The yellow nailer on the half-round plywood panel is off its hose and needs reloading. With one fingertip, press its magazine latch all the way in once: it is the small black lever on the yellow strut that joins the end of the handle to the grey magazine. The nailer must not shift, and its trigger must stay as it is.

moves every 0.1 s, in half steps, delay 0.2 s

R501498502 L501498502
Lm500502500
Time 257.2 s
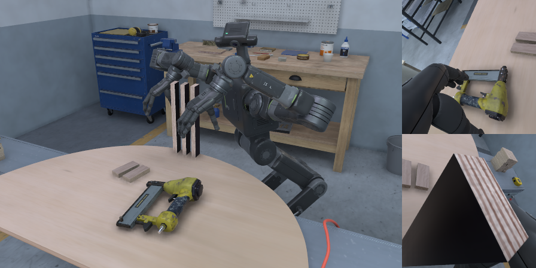C524 R454628600500600500405500468096t515488623i521606624m504606625r487607622l472604602e447594681 L495610509500600500595500532096t515512623i521394624m504394625r487393622l472396602e587598514

Li498500500m500519499r500511501l500502501
R502498504 L502496504i496500500m500544485r500542494l502524507
Li495500500m502556462r502564467l506554496
Lm502543456r503553448l507562468
Li498500500m502519468r502525453l504539454
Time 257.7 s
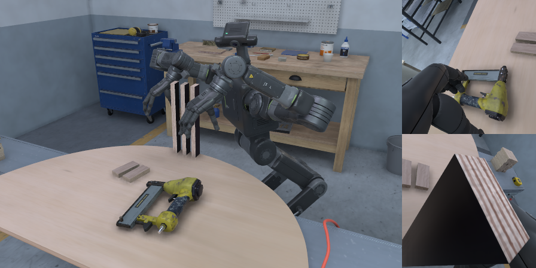C524 R454628600500600500405500468096t515488623i521606624m504606625r487607622l472604602e447594681 L495610509500600500595500532081t515512623i518394624m504437611r488435615l474421609e587598514

Lm501505486r501504475l501512464
Lm500501494l500500483
Li500501500m500500495r500500497l501500495
L488504492499496498500t500494501i499506501l501500497
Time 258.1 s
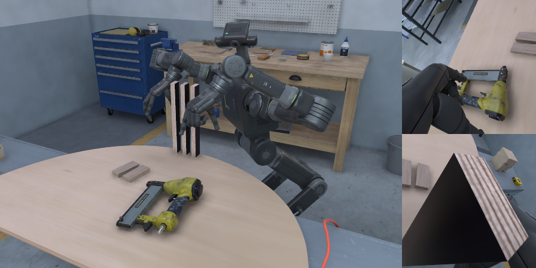C524 R454628600500600500405500468096t515488623i521606624m504606625r487607622l472604602e447594681 L495610509500600500595500532071t515512623i516395624m506457578r490460568l478461563e587598514

L472514475499490498500t500489501i499511501l501500498
L452526457498482496500t500488501
L437534442496474495500t500494500i500507500
L428540432496472495500t499495500i500504500
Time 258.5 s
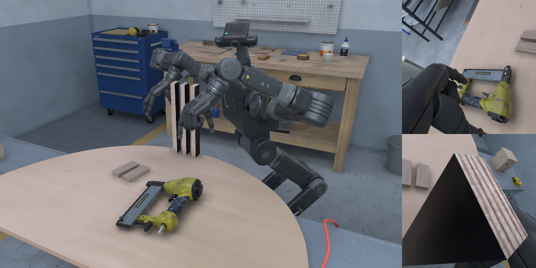C524 R454628600500600500405500468096t515488623i521606624m504606625r487607622l472604602e447594681 L490613504502600500592498538057t515502624i515405625m506456574r490460566l479461560e584592515

L428544431496472495500t500489501i501512501m500500499r500499499l500500499
L428546431496470495500t500497500i500502500m501500500r500499500l500499500
L428548432497470497500i500499500m501500500l500499500
L431550434497470497500m500500501l500500501
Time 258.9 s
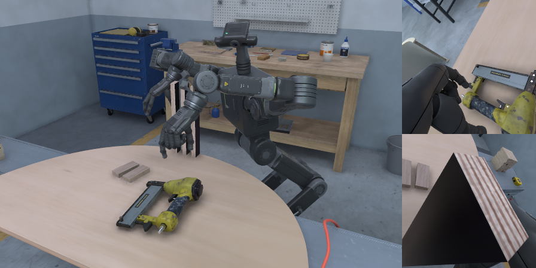C524 R454628600500600500405500468096t515488623i521606624m504606625r487607622l472604602e447594681 L473624487508600498581494558044t515494625i515413626m506456574r490460566l479461559e569579517

L433554433496470495500m499500500
L436558436496472495500l500501500
L438564439496472495500
L444572443494470496500
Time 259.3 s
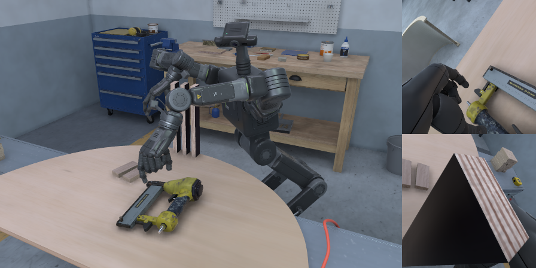C524 R454628600500600500405500468096t515488623i521606624m504606625r487607622l472604602e447594681 L460634475512599499569493572049t515497624i515409625m506456574r490459566l478461560e546578519

L453580450494470496500
L469578463497474497500
L485564480497480499500
L497540493497488499500
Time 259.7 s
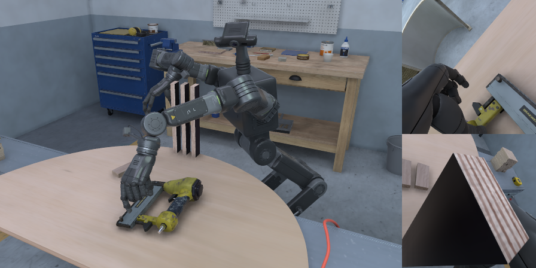C524 R454629600500600500405500468096t515488623i521606624m504606625r487607622l472604602e447593681 L450651465516599499553492584049t515497624i515409625m506456574r490459566l478461560e526586521

hold
L503500503
hold
hold
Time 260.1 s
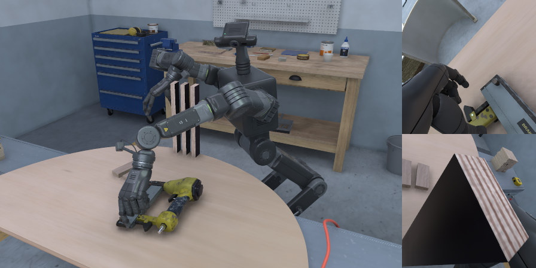C524 R454628600500600500405500468096t515488623i521606624m504606625r487607622l472604602e447593681 L450656463517599499549492587049t515497624i515409625m506456574r490459566l478461560e523589521

hold
hold
L502492504
L502492506
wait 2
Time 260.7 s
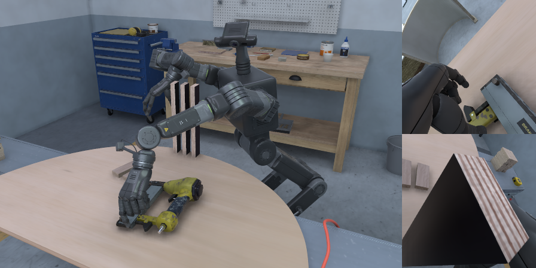C524 R454628600500600500405500468096t515488623i521606624m504606625r487607622l472604602e447593681 L450656463517599499549493587049t515497624i515409625m506456574r490459566l478461560e523589521

L503498503t500499500i500501500
L508504514498500501500t500493500i500506500
L513512525498502501500t500488500i500512500
L511520521498502501500t500488500i500512500
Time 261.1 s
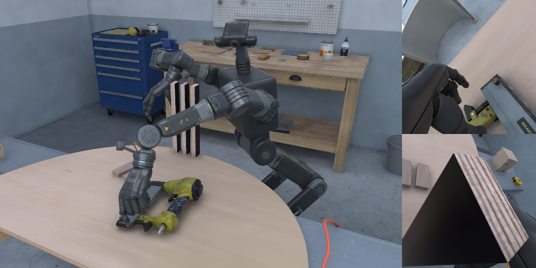C524 R454629600500600500405500468096t515488623i521606624m504606625r487607622l472604602e447593681 L450657464517599499549493587046t515495624i515411625m506456574r490459566l478461560e524588521

L508526510t500489500i500512500
L506526504t500491500i500512500
L503520503t500491500i500512500
L502508504t500491500i500512500
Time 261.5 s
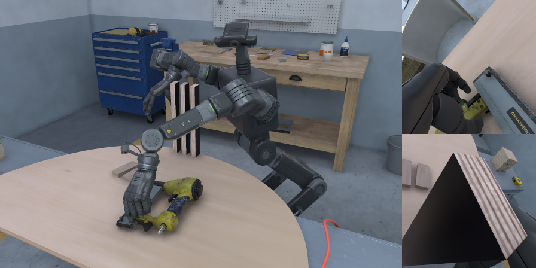C524 R454628600500600500405500468096t515488623i521606624m504606625r487607622l472604602e447593681 L452662467516599498549494587025t515481624i515426625m506457574r490459566l478461560e526588520

L502500504t500494500i501512500
L503498503t501494499i501508498
L504500505t502478493i504523491m500500497r500500497l501499498
Lt504463485i506535482
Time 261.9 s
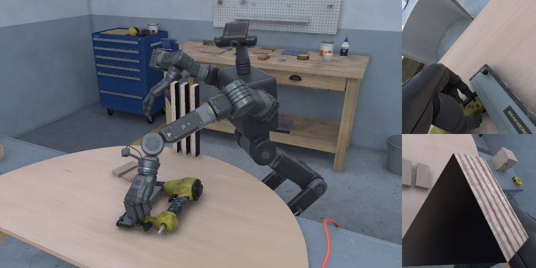C524 R454628600500600500405500468096t515488623i521606624m504606625r487607622l472604602e447593681 L452663467516599498550494587017t515477625i515433627m506457574r490459566l478461560e525588520

L502500506t505460482i507537480r500500497l501499497
L502498506t505460481i506534481m500500497r500500497l501500497
L502500506t504464485i505531484m500500497r500500497
Lt505466486i506531485r500500497l500500498
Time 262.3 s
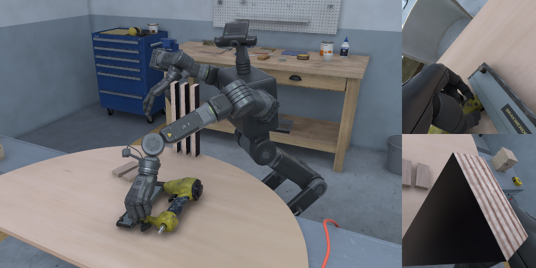C524 R454628600500600500405500468096t515488623i521606624m504606625r487607622l472604602e447593681 L452664468516599498550494587010t515472623i516439624m506456571r490459563l479460557e526588520

Lt504473490i504525489m500500497r500500497l500500498
Lt505469488i505529487m500500497l500500498
Lt506465485i507533484r500499497l500499498
Lt506462482i507536480m500500497l500499498
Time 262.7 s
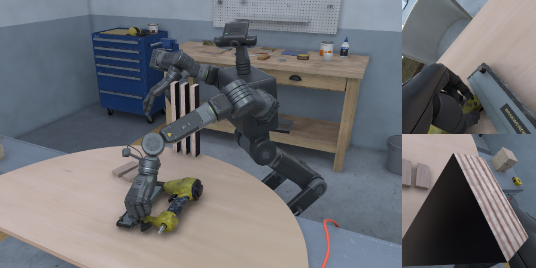C524 R454628600500600500405500468096t515488623i521606624m504606625r487607622l472604602e447593681 L452664468516599498550494587010t514472623i516438625m506456566r490460559l479460554e526588520

Lm500500497r500499498l500499498
Lt505471489i506528487m500500498
L502500499t501490497i501510497m500500501r500500501l500500501
L500500496t500501500i500499500
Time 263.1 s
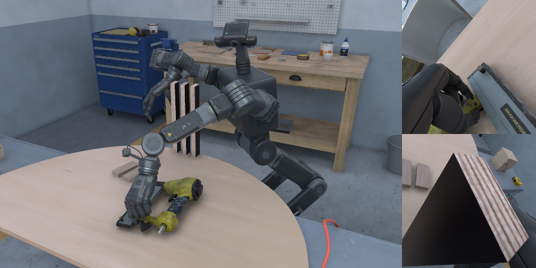C524 R454628600500600500405500468096t515488623i521606624m504606625r487607622l472604602e447594681 L452664468516599498550494587010t514472623i515438625m506456564r490459557l478459552e526588520

L500500496t500501500m500500502
L501500497t500500499i500499500
L502500499t500499499i501501499
L503494501t500501500i501498500m500500502r500501501l500501501
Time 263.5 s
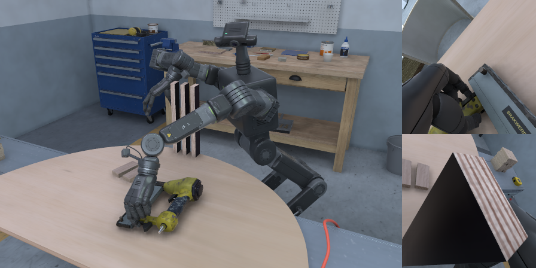C524 R454628600500600500405500468096t515488623i521606624m504606625r487607622l472604602e447593680 L452664467516599498549494587018t514478624i515433625m506456566r490459558l478459553e525589520

L501472502t500507500i501490500m500500505r500500502l501502503
L500444504t500513501i500482500m500500506r500500502
L505414513t501518500i500480500m500500506r500499504l501501503e520474502
L516398522t500514500e536466502
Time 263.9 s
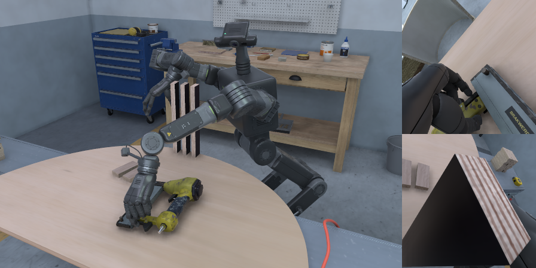C524 R454628600500600500405500468096t515488623i521606624m504606625r487607622l472604602e447593681 L452657467516599498549494587034t515487624i516419625m506456571r490459560l479461556e526587521

L531396533t500507500r499500503l500500502
L543406541m500500501l500500502
L546430542i499499500r500500502
L541452537r500500502l500500502
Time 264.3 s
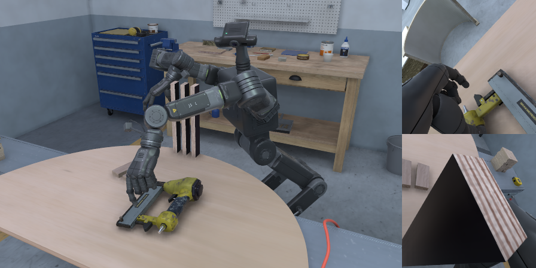C524 R454628600500600500405500468096t515488623i521606624m504606625r487607622l472604602e447593681 L457639472516599497550494587049t515497624i516410625m506456574r490459564l479461558e536578521

L525474524
Lr500501501
L502498504
hold
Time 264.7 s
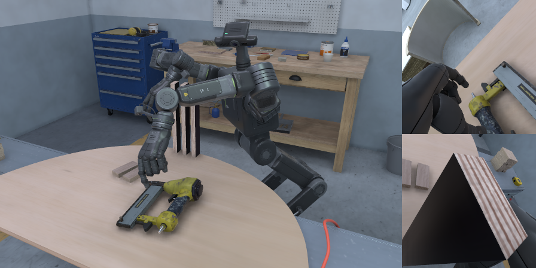C524 R454628600500600500405500468096t515488623i521606624m504606625r487607622l472604602e447594681 L463633477516599498549494587049t515497624i515409625m506457574r490459566l478461560e543574522

hold
hold
hold
hold
hold
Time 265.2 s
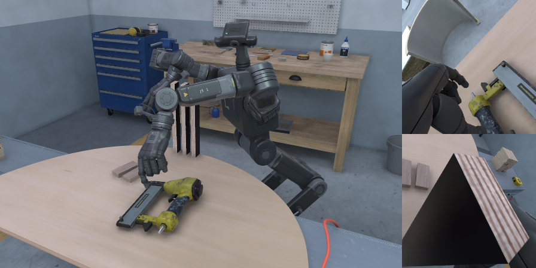C524 R454628600500600500405500468096t515488623i521606624m504606625r487607622l472604602e447594681 L463633477516599498549494587049t515497624i515409625m506457574r490460566l478461560e543574522

hold
hold
hold
hold
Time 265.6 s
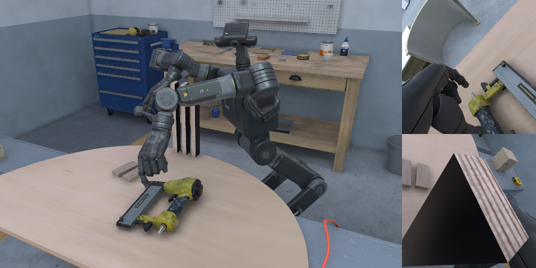C524 R454628600500600500405500468096t515488623i521606624m504606625r487607622l472604602e447594681 L463633477516599498549494587049t515497624i515409625m506457574r490460566l478461560e543574522

hold
hold
hold
hold
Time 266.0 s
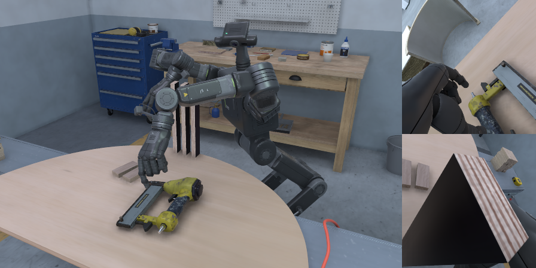C524 R454628600500600500405500468096t515488623i521606624m504606625r487607622l472604602e447594681 L463633477516599498549494587049t515497624i515409625m506457574r490460566l478461560e543574522

done
